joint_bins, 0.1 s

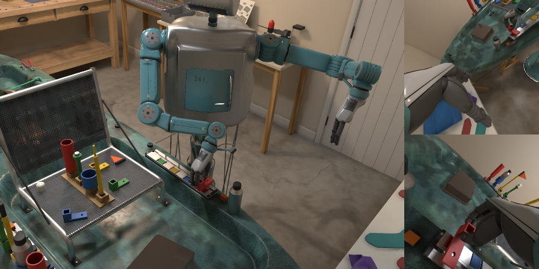R joints 40 4 -77 88 3 -109 113, 398 -32 61, 1 0 -100, 72 -69 1, 23, tips 15 23 124, 24 61 126, 7 61 125. L joints 71 71 -48 87 91 -94 -27, 431 460 355, -23 20 -95, -73 61 31, 96, tips 15 12 123, 21 -106 124, 4 -106 125. Torso joints 467. Base. Camera 1553 -128 1066, -83 7 -55, 4 100 6

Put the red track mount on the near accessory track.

127 127 127 125 127 131 129 21 128 128 128 128 128 128 128 128 128 128 128 128 128 128 128 128 255 128 128 128 128 128 128 128 128 128 128 128 128 128
